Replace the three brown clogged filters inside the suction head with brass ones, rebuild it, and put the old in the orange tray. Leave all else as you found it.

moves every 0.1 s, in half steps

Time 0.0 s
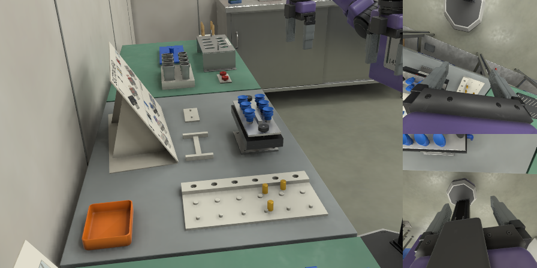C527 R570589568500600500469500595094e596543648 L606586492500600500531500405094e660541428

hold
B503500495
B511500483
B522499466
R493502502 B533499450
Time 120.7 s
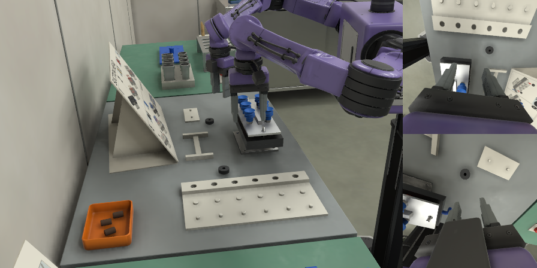C527 R508631573501600500436500577046e560562638 L522617492501600501400501503060e571573425

R446542455499442502500 L413562462499544502486
R454538458499448502500e473550450 L431582471499540502500
R463530466499458502500 L451592479499534502500
R479518481 L469586488499526502500
R491506493500488503500 L481564492499518502500
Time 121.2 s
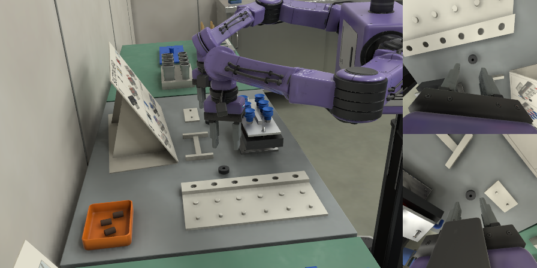C527 R499638565501600500413501550046e554571627 L508634486501600500405501530046e568576428

L490536497
hold
L500504500
hold
hold
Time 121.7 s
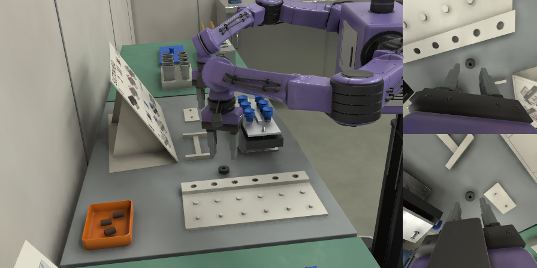C527 R499638565500600500412500548046e554571627 L507638486500600500406500534046e567578428

R500516500 L500516500
R499532502 L500532500
R497552500 L500552500
R497558500 L497558500
R498554499e495534496 L497554500e494526501
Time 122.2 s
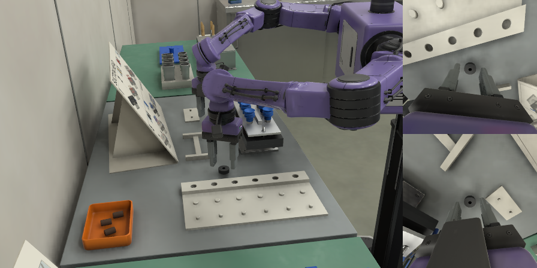C527 R498647565500600500412500548046e553575626 L506647486500600500406500534046e566580428

R500540500e497526498 L498540499e500520503
R500522500 L500522500
hold
R500502500
hold
R500500500500500500474 L500500500500500500474
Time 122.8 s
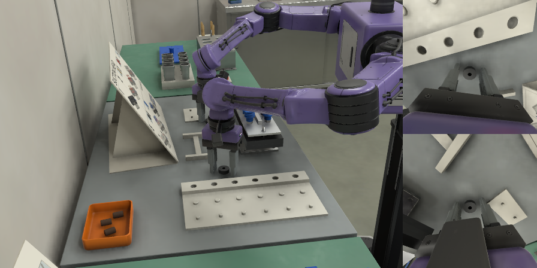C527 R498651565500600500412500548046e553578626 L506651486500600500406500534046e566582428

hold
hold
hold
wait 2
R500476500 L502474501500500500490
R502452501500496500500 L502444501500502500500
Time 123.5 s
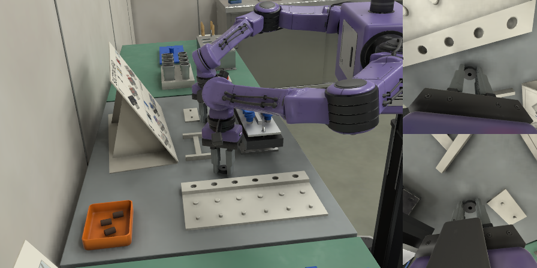C527 R498649565500600500412500548028e553578626 L506649486500600500406500534027e566582428

R506428499500470500500 L508406503500512500500
R511420499500440500500e504478511 L518384509500524500500
R514416496501412498500e506486512 L534374519500536500500
R517418495501398498500e504492511 L552380528500540500500
R519424495501392498500 L579410542500542500500
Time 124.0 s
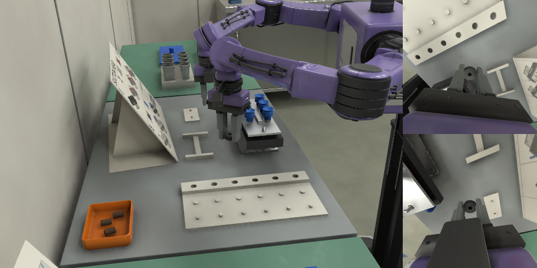C527 R500632564500600500400500498028e554573628 L512625489499600500415499553027e569575427

R526430493500390500500 L600444554500540497500
R537440489500390500500e504496514 L611476560500536497500
R547452486500390500500e503502512 L605496558500532497500
R559466483501390498500e503512515 L579516542501522498500
R570478479501390498500e503516515 L547528524501512498500
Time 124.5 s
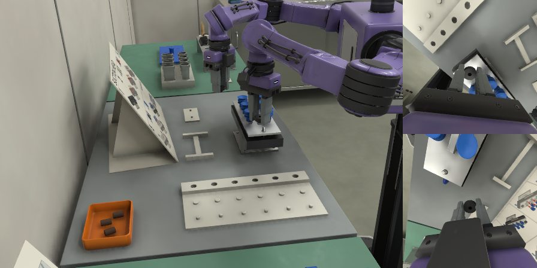C527 R510620561500600500434500424028e555572632 L533621500499600500430500571027e571572426

R581488475501390498500e502524514 L521526509
R585498473501392498500 L508514503
R580502476500400497500
R569510481500412497500
R547518486498440499500e499532502
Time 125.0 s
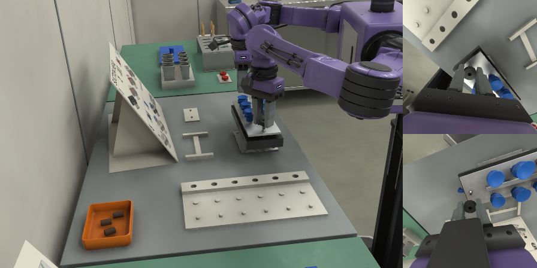C527 R526620556500600500504500400028e556577634 L534624501500600500430500572027e571573425

R530528491e499534502
R514524496500490500500
hold
R502504501500500500500
hold
hold
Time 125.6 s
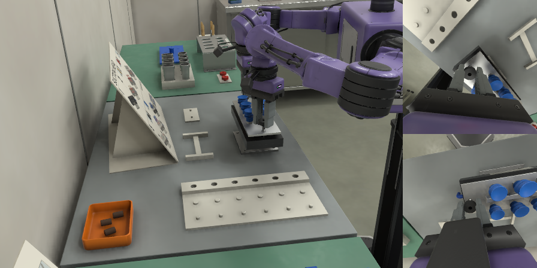C527 R529624556500600500512500401028e555581635 L534624501500600500430500572027e571573425

R500500500 L500500500
R500502500500492500500 L500502500500494500500
R500504500500452500500 L500504500500452500500
R500506500500406500500e499542492 L503508500500406500500e500514500
R500508500500370500500 L503508500500370500500e500516500
R500510500500358500500 L503510500500358500500e500516500
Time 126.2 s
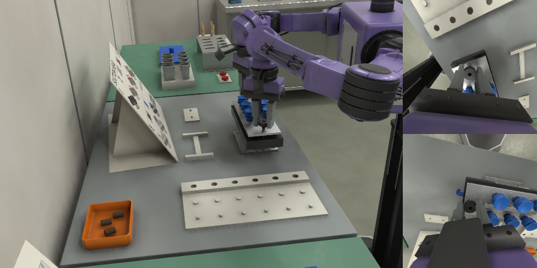C527 R529625556500600500554499416028e555587634 L534625501500600500406500535027e571575425

R500510500500356500500 L503510500498356499500e496514502
R500512500500362500500 L503510500498362499500
R500512500500404500500 L502510501500404500500
R500510500502450501500 L502508501500450500500
L502506501
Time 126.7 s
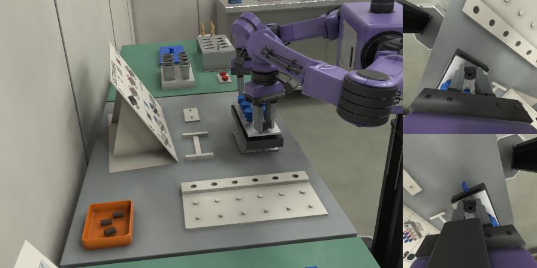C527 R529627556501600500599499485028e556597631 L535627500500600500412500453027e571577425

hold
hold
R497500500500550500500e499486504 L500502500500550500500
R497500500499600502500 L499502502500600500500
R498500499499640502500e496448515 L499502502500642500500
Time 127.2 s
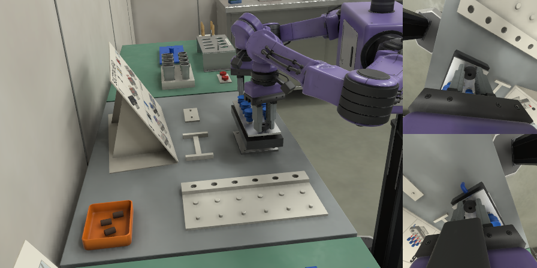C527 R529627556501600500593499464028e556596632 L535627500500600500404500473027e571576425

R497500500500650500500 L499502502500650500500
R497500500500652500500e497442510 L499502502500652500500
R497500500500652500500 L500502503500652500500
R497500500500652500500e501446508 L500502503500654500500e500494500
R497500500500652500500 L500502503501654498500
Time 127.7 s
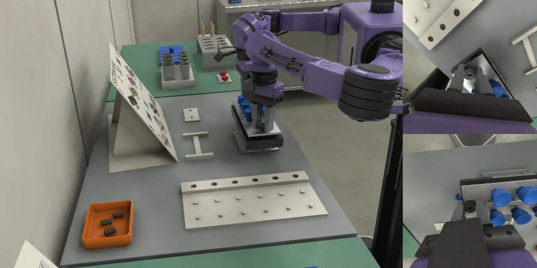C527 R529627555501600500509500400028e555583635 L534627501500600500433500574027e571574425

R497500500500652500500e503444502 L502502504501652498500
R497500500500652500500 L502502504501652498500
R499500502500652500500e505444497 L503502502500652500500
R499500502500652500500 L503502502500654500500
R499500502500652500500e508444493 L503502502501652498500
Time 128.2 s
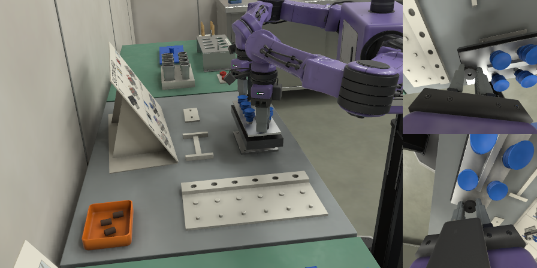C527 R529627555500600499414500449028e557570635 L534627501499600500538500592027e571572426

R499500502500652500500 L504502501501652498500
R499500502500652500500e510444487 L504502501500652500500
R499500502501650498500 L504502501500652500500
R499500502501650498500e514444483 L504502501500652500500
R499500502501650498500 L504502498498652499500
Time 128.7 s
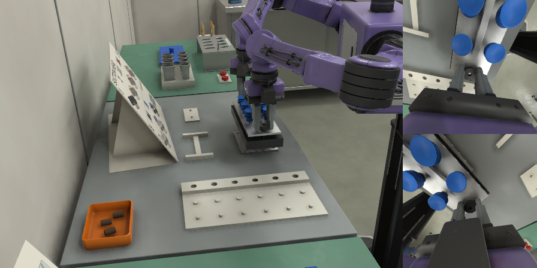C527 R529627555500600499417500556028e559558633 L534627501499600500600501506027e571570426

R499500502500652500500e517444478 L504502498498654499500
R499500502500650500500 L504502498500654500500
R499500502500650500500e522444472 L502502497500652500500e503498500
R499500502500650500500 L502502497500650500500
R499500502500650500500e524444463 L501502498500650500500
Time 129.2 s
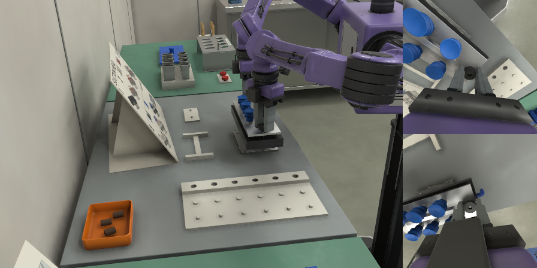C527 R529627555500600500515500599028e564545627 L535627501500600500548500412027e572568426

R499500502500642500500 L501502498500644500500
R499500502500600500500 L501502498500602500500
R499500502500552500500 L500502500500554500500
hold
hold
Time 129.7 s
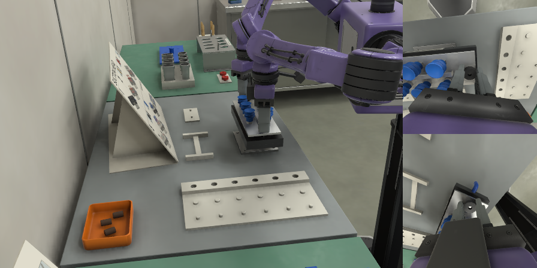C527 R529627555500600499573500568028e568537621 L535627501500600500482500402027e572567426

hold
R500500500500450500511e486524517 L500502500500450500512
R500500500500400500500 L500502500500400500500
R500500500500360500500e471560540 L499502502500360500500
R499500502500350500500 L499500502500350500500
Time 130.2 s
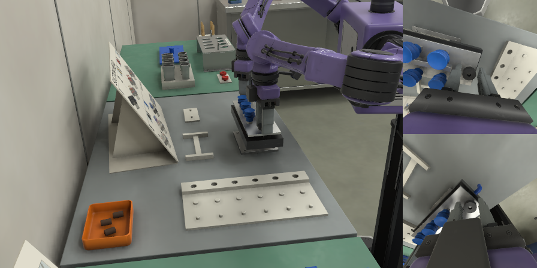C527 R529627556500600500536500593039e565542625 L535628501500600500527500404039e572567426

R500500500500350500500e473564535 L500500500500350500500
R500500500500350500500 L500500500500350500500
R500500500500352500500e477564525 L500498500500350500500e500516497
R500502500500350500500 L499500502500350500500
R500502500500350500500e482564519 L499500502500350500500
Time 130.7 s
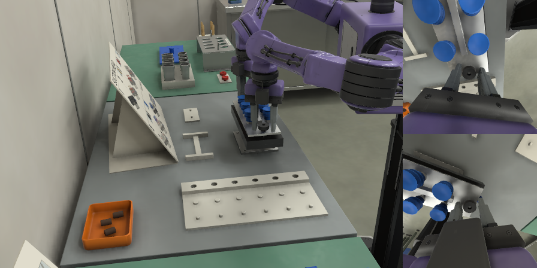C527 R529627556501600500431501573039e560556632 L535628501500600500599500483039e572570426

R500500500500350500500 L498500499499350502500
R500500500500352500500e486562514 L500500500499350502500
R500500500499352502500 L500498500499350502500
R500500500499352502500e488562506 L500500500500350500500
R500500500500350500500 L500500500500350500500
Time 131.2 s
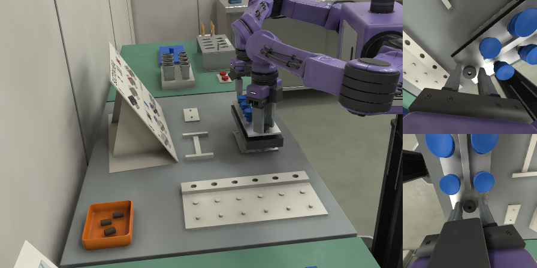C527 R529627555501600499405500469039e557568635 L535627501500600500557500582039e571572426

R500500500502350501500e492560501 L500500500500352500500
R500500500502350501500 L500500500500352500500
R500500500500352500500e494564498 L500500500500350500500
R500500500500352500500 L500498500500350500500
R500502500500352500500e497562495 L502500501500350500500e497514500
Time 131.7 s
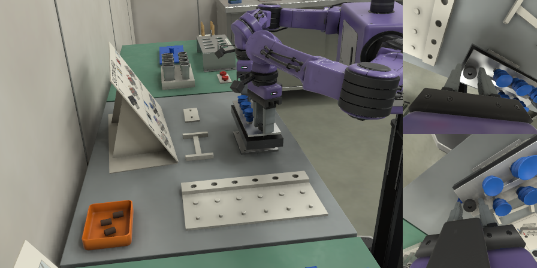C527 R529627555501600500486500401039e555581635 L535627501500600500451500587039e571574425

R502502501500350500500 L502500501498350499500
R502500501500350500500e500560487 L500500500498350499500
R500500500500350500500 L500500500500350500500
R500500500500350500500e504562485 L500500500500352500500
R500500500500360500500 L502500501500360500500
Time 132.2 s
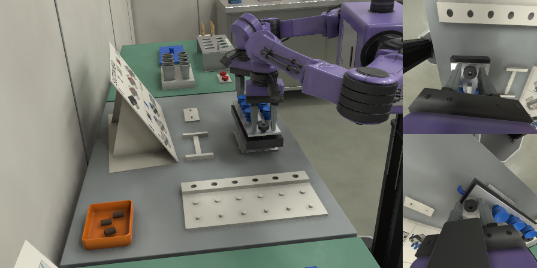C527 R529627556500600500577500436039e556593632 L535627501500600500400500505039e571576425

R501500498500400500500 L500498500498400499500
R500500500500458500481 L500500500500456500481
R500500500500536500500e499490504 L500500500500534500500
R500500500500596500500 L502500501500596500500
R497500500500636500500e496452515 L502500501500636500500
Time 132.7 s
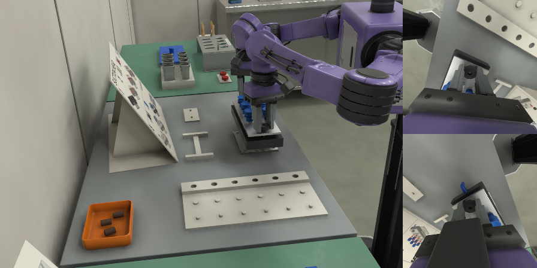C527 R529627556501600500593499464027e556596632 L535627501500600500404500473028e571576425

R497500500500650500500 L502500501500650500500
R497500500500654500500e499442514 L502500501500652500490
R497500500500654500490 L502500501500652500500e500496500
R497500500500652500500 L502500501500652500500
R497500500500652500500e502440504 L502500501500652500500
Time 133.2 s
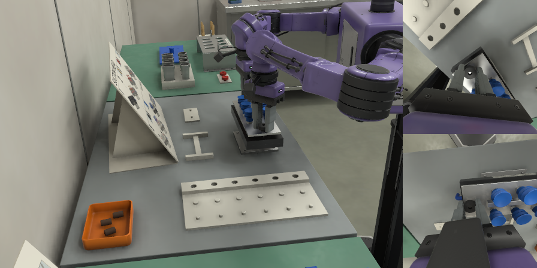C527 R529627555500600500520500402027e556583635 L535627501500600500425500566027e571575425

R499500502500652500500e503442502 L502500501500652500500
R499500502500654500500 L502500501501654498500
R499500502500654500500e506442499 L502500501501654498500
R499500502500652500500 L502500501500652500500
R499500502500652500500e508444493 L502500501500650500500
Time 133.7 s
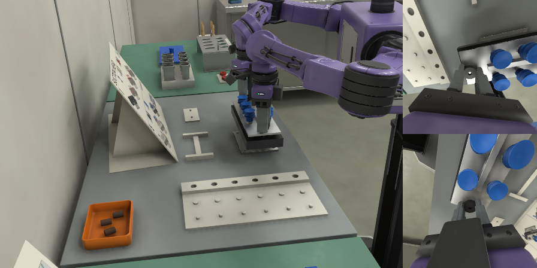C527 R529627555500600500414500450027e557571635 L535627501500600500539500592027e571572425

R499500502500650500500 L502500501500650500500
R499500502500650500500e511444489 L502500501500650500500
R499500502500650500500 L502500501500650500500
R499500502500650500500e514444486 L502500501500652500500
R499500502500650500500 L502500501500652500500
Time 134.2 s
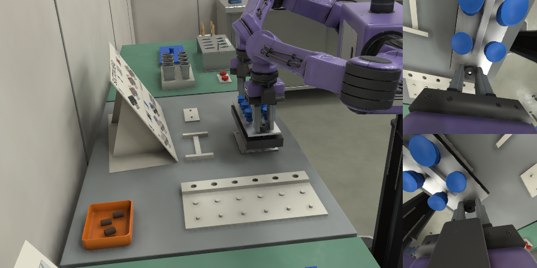C527 R529627555500600500417500556027e559557633 L534627501500600500600500505027e572570426

R499500502500650500500e517444478 L502500501500650500500
R499500502500650500500 L502500501500650500500
R499500502500650500500e522444472 L502500501500650500500
R499500502500650500500 L502500501500652500500
R499500502500650500500e524444463 L502500501498650499500
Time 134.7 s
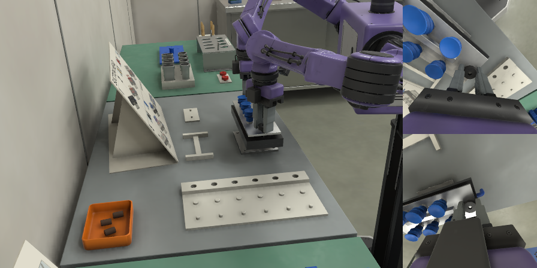C527 R529627555500600500515500599027e564545627 L534627501499600500548500412027e572568426

R499500502500642500500 L502500501498642499500e498494503
R499500502500600500500 L502500501498600499500
L502500501500552500500
R499500502500514500500 L502500501500516500500
hold
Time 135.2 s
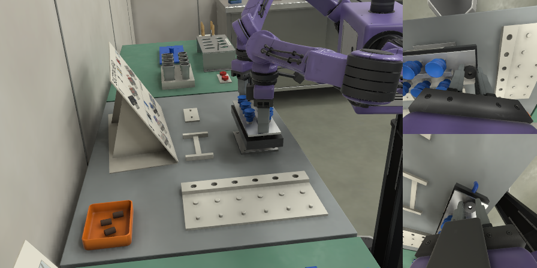C527 R529627555501600500573500568027e567537622 L534627501499600500483500401027e572567426

hold
R499500502500450500512e488520516 L502500501498450499512
R499500502500400500500 L502500501498400499500
R500500500500360500500e471556540 L500500500500360500500
R500500500500350500500 L499502502500352500500
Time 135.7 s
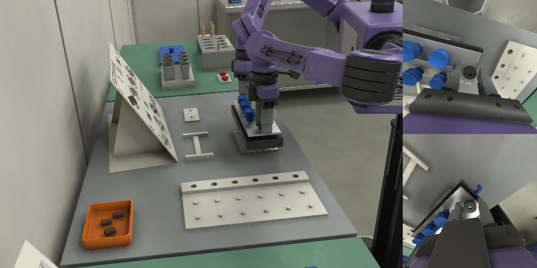C527 R529627556501600500536500593039e565542625 L535627501500600499528500404039e572568426

R500500500500350500500e474564536 L500500500500350500500
R500500500500350500500 L500500500500350500500
R500500500500350500500e479564529 L501500498500350500500
R500500500500350500500 L500500500500350500500
R500502500500352500500e481564521 L500500500500350500500e501512498
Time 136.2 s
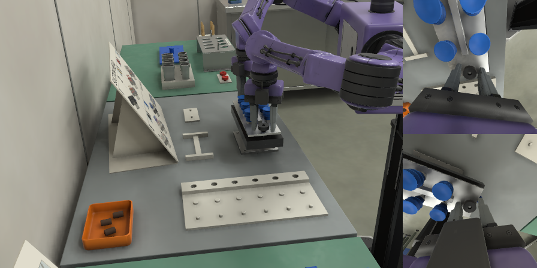C527 R529627556500600500431500572039e560555632 L535628501500600500599500483039e572569426

R500502500500352500500 L500500500500350500500
R500502500500352500500e486564514 L500500500499350502500
R500500500500350500500 L500500500499350502500
R500500500500350500500e490562510 L502500501499352502500
R500500500500350500500 L502500501500352500500
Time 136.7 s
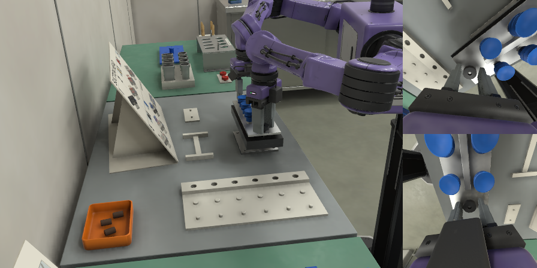C527 R529627556501600500405500469039e557568635 L535628501500600500557500582039e571571426

R500500500500352500500e492562504 L500500500500350500500e498516499
R500500500500352500500 L500500500500350500500
R500500500500352500500e494562498 L500500500500350500500
R500500500500350500500 L500500500500350500500
R500502500500350500500e498562493 L500500500500350500500
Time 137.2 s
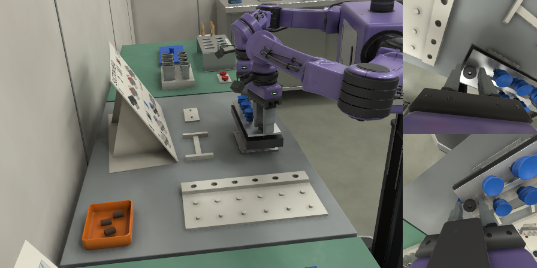C527 R529627556501600500475500403039e556581635 L535628501500600500461500592039e571574425

R500502500499350502500 L500500500500350500500
R500502500500350500500e500562487 L500500500500350500500
R500500500500350500500 L500500500500350500500
R501500498500352500500e502558481 L500500500498350499500
R503500500500360500500 L500500500498360499500
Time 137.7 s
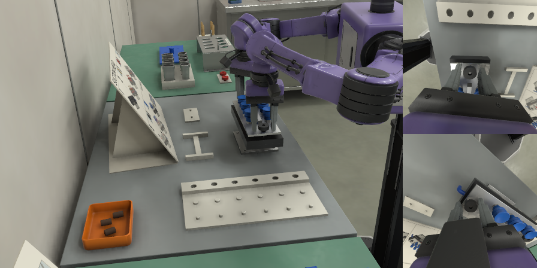C527 R529627556501600500584499445039e556593632 L535628501500600500400500493039e571576425

R502500501500402500500 L500500500500400500500
R500500500500456500481 L502500501500458500481
R500500500500534500500e499492502 L502500501500534500500
R500500500500596500500 L502500501500596500500
R499500502502636501500e496450515 L502500501500636500500
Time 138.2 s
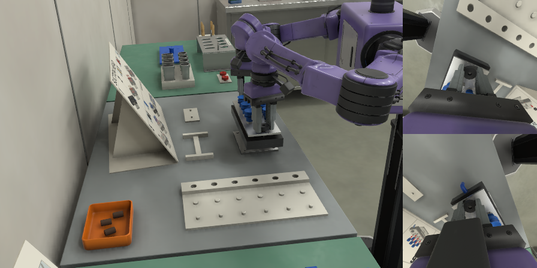C527 R529628555501600500593499464027e556596632 L535628501500600500404500473028e571576425

R499500502502650501500 L502500501500650500500
R499500502500652500500e497442513 L502500501500652500500e501498498
R499500502500652500490 L502500501500652500490
R499500502502652501500e501444508 L502500501500652500500e500502500
R499500502502652501500 L502500501500652500500
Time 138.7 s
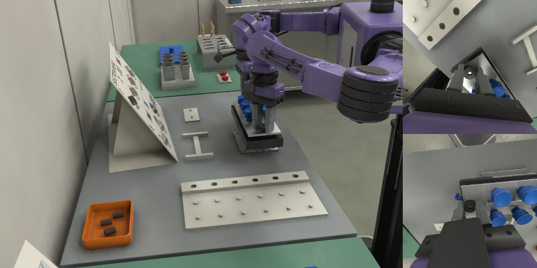C527 R529628555501600500508500400027e556583635 L534628501500600500433500575028e571575425

R499500502500650500500e503444502 L502500501500652500500
R499500502500650500500e504442501 L502500501500650500500
R499500502500650500500 L502500501500652500500
R499500502500650500500e507442495 L502500501500652500500
R499500502500650500500 L502500501500652500500
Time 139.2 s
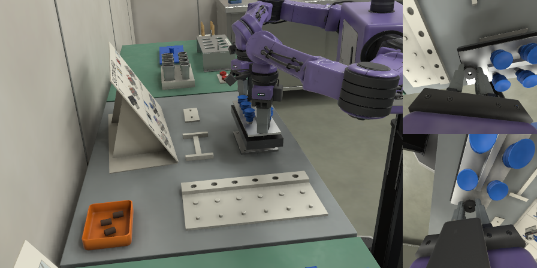C527 R529628556500600499414500450027e557570635 L534628501500600500539500592028e571573425

R499500502500650500500e509446492 L502500501500650500500
R499500502500650500500 L502500501500652500500
R497500500500650500500e511444486 L502500501500652500500
R497500500500650500500 L502500501500652500500
R497500500500650500500e515444481 L502500501500650500500
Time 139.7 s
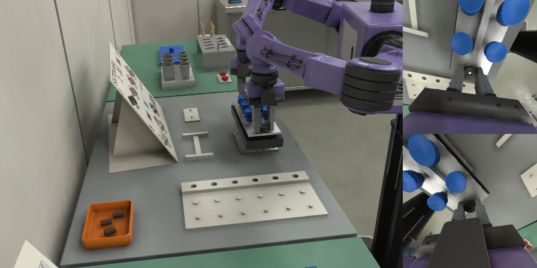C527 R529628556500600500417500556027e559558633 L534628501500600500600500505028e572571426

R497500500500650500500 L502500501500652500500
R497500500500650500500e520444475 L502500501500652500500
R499500502500650500500 L502500501500652500500
R499500502500650500500e523444467 L502500501500652500500
R499500502500650500500 L502500501500652500500
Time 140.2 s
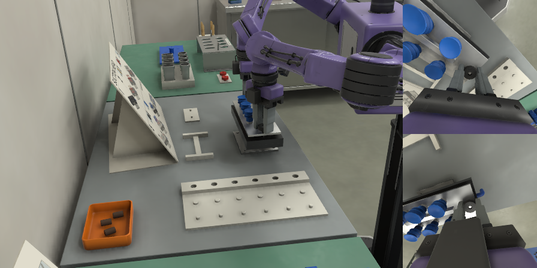C527 R529628555500600500515500599027e564545627 L534628501500600500548500412028e572568426

R499500502500642500500e525448461 L502500501500644500500
R499500502500600500500 L502500501500602500500
R499500502500552500500
hold
hold
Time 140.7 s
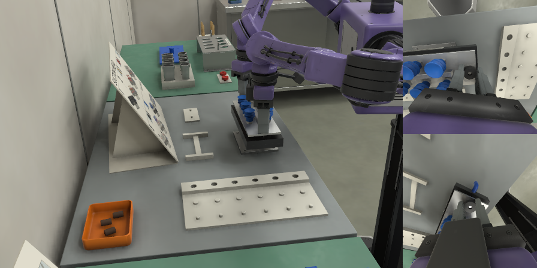C527 R529628555500600499573500568027e567538622 L534628501500600500483500401028e572567426

hold
R499500502500450500512e488520516 L502500501500452500511
R499500502500400500500 L502500501500402500500
R499500502500360500500e470556538 L500500500500360500500
R499500502502350501500e471562536 L500500500500352500500
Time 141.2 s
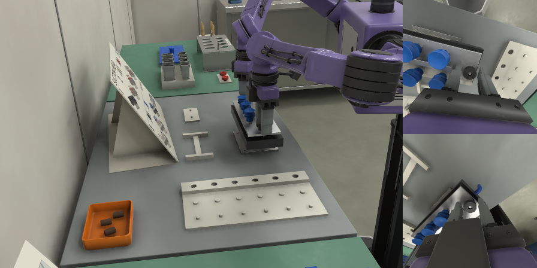C527 R529628556501600499536500593039e565542626 L535628501500600500527500404039e572568426

R500500500500350500500 L500500500500350500500
R500500500500350500500e478562528 L500500500500350500500
R500500500500352500500 L500498500500350500500
R500502500500352500500e481562524 L500500500500350500500
R500502500500352500500 L500500500500350500500e497514500
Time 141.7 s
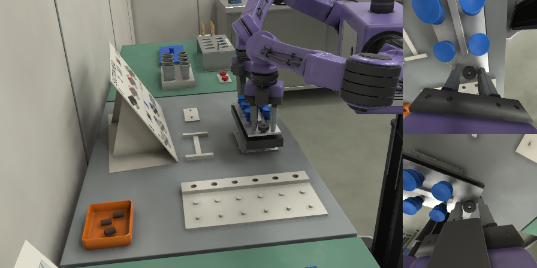C527 R529628556500600500431501573039e560556632 L535628501500600500599500483039e572569426

R500500500500350500500 L500500500500350500500
R500500500500350500500e487560513 L500500500500350500500
R500500500500350500500 L500500500500350500500
R500502500500352500500e490562510 L500500500500350500500
R500500500499352502500 L500500500500350500500
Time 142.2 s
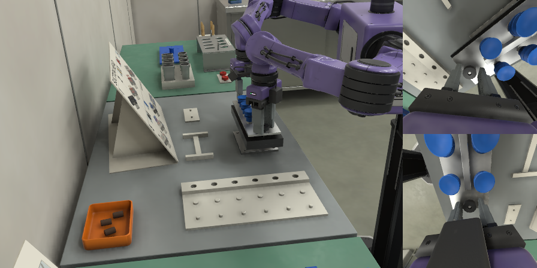C527 R529628556501600500405501469039e557568635 L535628501500600500557500582039e571572425

R500500500500350500500e492564504 L500500500500352500500
R500500500500350500500 L502500501500352500500
R500500500502350501500e495562496 L500500500499350502500e497514500
R500500500499352502500 L500500500498350499500
R501502498499352502500e500560497 L500500500498350499500
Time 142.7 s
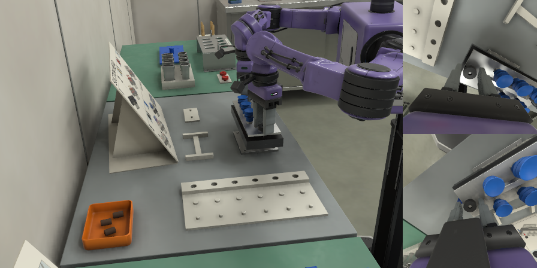C527 R529628556500600500487500401039e556581635 L535628501500600500451500587039e571574425

R500500500500352500500e499558489 L500498500500350500500
R500502500500350500500 L502500501500350500500
R500500500500350500500e501556486 L500500500500350500500
R501500498500350500500e504560485 L500500500500350500500
R500500500502358501500 L500500500500360500500
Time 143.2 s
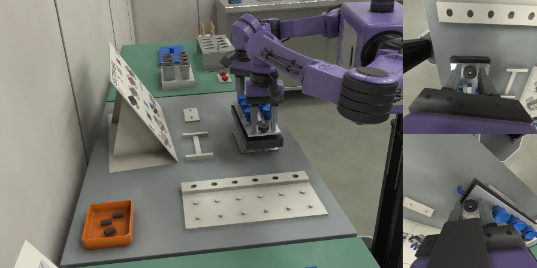C527 R529628555501600500584499445039e556594632 L535628501500600500400500493039e571576425

R500500500500400500500 L500500500500400500500
R500500500500458500481 L500500500500456500481
R502500501500536500500e499488504 L500500500500534500500
R498500503502598501500 L502500501500596500500
R499500502502636501500e496450518 L502500501500636500500e501498498
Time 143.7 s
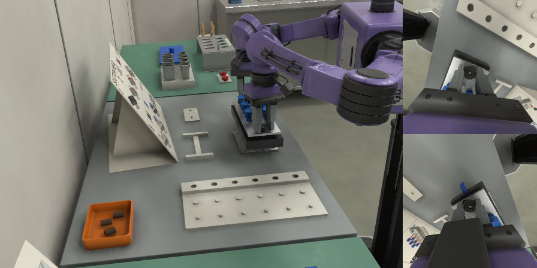C527 R529628555501600499593499464028e556596632 L535628501500600500404500473029e571576425

R499500502502650501500 L502500501500648500500
R499500502502652501500e497440513 L502500501500652500500
R499500502502652501500 L502500501500652500500
R499500502500650500500e498444509 L502500501500650500500
R499500502500650500500 L502500501500650500500
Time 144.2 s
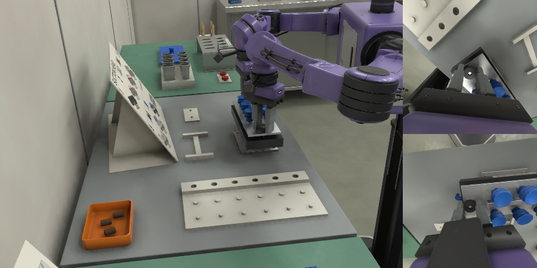C527 R529628555500600499508499400028e556583635 L534628501500600500434500575029e571575425

R499500502500650500500e503444502 L502500501500650500500
R499500502500650500490e504444501 L502500501500652500500
R500500500500650500500 L502500501500652500500
R500500500500650500500e507444498 L502500501500650500500
R500500500500650500500 L502500501500650500500
